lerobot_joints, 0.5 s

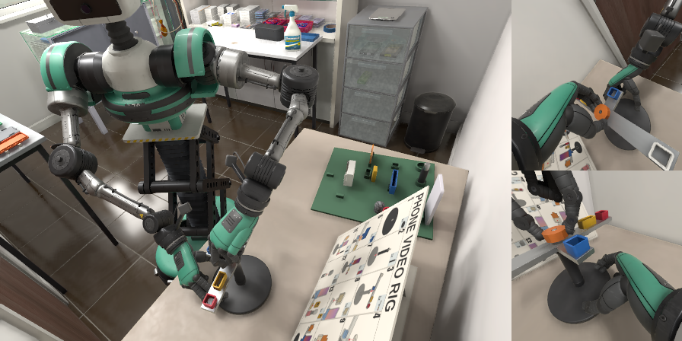R joints 62 -5 -86 59 17 -25 103, 527 279 30, -2 72 -69, 99 11 8, 72, tips 16 3 124, 24 90 126, 6 91 125, -10 40 66, -21 39 60. L joints 67 72 -62 92 103 -60 -37, 527 327 153, 1 0 -100, -65 76 -1, 25, tips 18 -26 124, 24 -68 126, 5 -64 125, -10 -43 56, -22 -42 51. Torso joints 268. Base. Camera 869 475 721, -72 -14 -68, -7 99 -12
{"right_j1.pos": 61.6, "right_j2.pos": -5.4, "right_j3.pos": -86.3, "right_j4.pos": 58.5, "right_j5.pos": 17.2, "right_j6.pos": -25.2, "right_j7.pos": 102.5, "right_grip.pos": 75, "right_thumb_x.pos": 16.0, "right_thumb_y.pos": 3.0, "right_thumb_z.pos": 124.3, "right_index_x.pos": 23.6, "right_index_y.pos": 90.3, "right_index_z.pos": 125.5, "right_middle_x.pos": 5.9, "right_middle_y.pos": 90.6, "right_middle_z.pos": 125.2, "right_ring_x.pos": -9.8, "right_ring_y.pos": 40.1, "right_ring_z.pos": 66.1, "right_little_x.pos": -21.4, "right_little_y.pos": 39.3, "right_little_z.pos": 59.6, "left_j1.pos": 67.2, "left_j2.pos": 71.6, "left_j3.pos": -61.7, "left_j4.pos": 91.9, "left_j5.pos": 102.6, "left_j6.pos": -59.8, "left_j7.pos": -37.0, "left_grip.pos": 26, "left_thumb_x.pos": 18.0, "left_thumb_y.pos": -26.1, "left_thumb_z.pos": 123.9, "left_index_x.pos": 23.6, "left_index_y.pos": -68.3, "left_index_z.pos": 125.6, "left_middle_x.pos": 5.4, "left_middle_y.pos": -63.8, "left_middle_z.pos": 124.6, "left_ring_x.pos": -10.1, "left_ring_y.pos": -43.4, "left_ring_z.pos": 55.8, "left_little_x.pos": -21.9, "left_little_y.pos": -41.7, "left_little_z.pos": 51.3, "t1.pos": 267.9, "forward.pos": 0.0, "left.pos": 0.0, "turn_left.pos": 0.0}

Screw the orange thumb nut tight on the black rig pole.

{"right_j1.pos": 61.0, "right_j2.pos": -4.8, "right_j3.pos": -86.0, "right_j4.pos": 59.1, "right_j5.pos": 15.2, "right_j6.pos": -25.5, "right_j7.pos": 102.8, "right_grip.pos": 75, "right_thumb_x.pos": 3.0, "right_thumb_y.pos": 4.1, "right_thumb_z.pos": 123.3, "right_index_x.pos": 23.6, "right_index_y.pos": 90.5, "right_index_z.pos": 125.5, "right_middle_x.pos": 5.8, "right_middle_y.pos": 90.8, "right_middle_z.pos": 125.2, "right_ring_x.pos": -9.5, "right_ring_y.pos": 40.2, "right_ring_z.pos": 65.7, "right_little_x.pos": -20.7, "right_little_y.pos": 39.3, "right_little_z.pos": 58.8, "left_j1.pos": 67.6, "left_j2.pos": 68.7, "left_j3.pos": -60.5, "left_j4.pos": 87.1, "left_j5.pos": 107.2, "left_j6.pos": -66.2, "left_j7.pos": -48.5, "left_grip.pos": 10, "left_thumb_x.pos": 12.2, "left_thumb_y.pos": -58.2, "left_thumb_z.pos": 110.8, "left_index_x.pos": 21.2, "left_index_y.pos": -47.8, "left_index_z.pos": 118.6, "left_middle_x.pos": 5.7, "left_middle_y.pos": -50.6, "left_middle_z.pos": 118.5, "left_ring_x.pos": -10.2, "left_ring_y.pos": -43.7, "left_ring_z.pos": 55.6, "left_little_x.pos": -21.2, "left_little_y.pos": -40.8, "left_little_z.pos": 52.1, "t1.pos": 267.6, "forward.pos": -0.1, "left.pos": 0.0, "turn_left.pos": 0.0}
